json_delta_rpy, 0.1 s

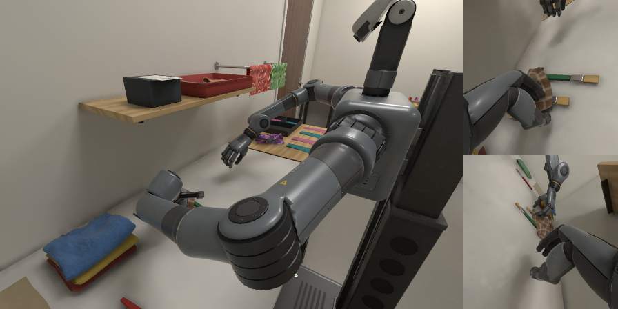R 502 -31 872, 31 9 -95, 20 97 16, 36, tips 17 21 123, 26 73 124, 6 73 125, -15 74 121. L 516 294 812, 0 -2 -100, -64 77 -2, 37, tips 17 -20 123, 26 -73 125, 6 -73 124, -15 -73 121. Base. Camera 85 688 1317, 46 -77 -43, -85 -52 2

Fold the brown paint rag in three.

{}
